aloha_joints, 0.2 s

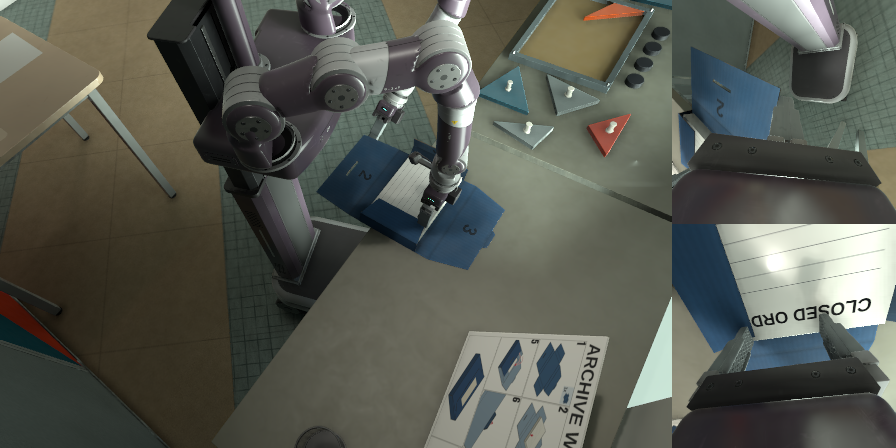R joints -22 75 -1 102 16 9 25, 383 -50 37, -9 1 -100, 32 95 -2, 93. L joints 28 91 5 114 -105 -17 58, 160 170 -3, -36 -52 -78, 13 80 -59, 0. Torso joints 933. Base. Camera 421 -655 1029, -24 44 -87, 95 30 -11
[0.495, 1.595, 0.089, 1.997, -1.840, -0.303, 1.010, 0.00, -0.379, 1.314, -0.018, 1.775, 0.273, 0.156, 0.429, 0.99, 0.933, 0.000, 0.000, 0.000]

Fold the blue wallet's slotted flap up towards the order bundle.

[0.478, 1.524, 0.102, 2.058, -1.812, -0.313, 0.997, 0.00, -0.380, 1.330, -0.022, 1.761, 0.256, 0.164, 0.449, 0.99, 0.933, 0.000, 0.000, 0.000]
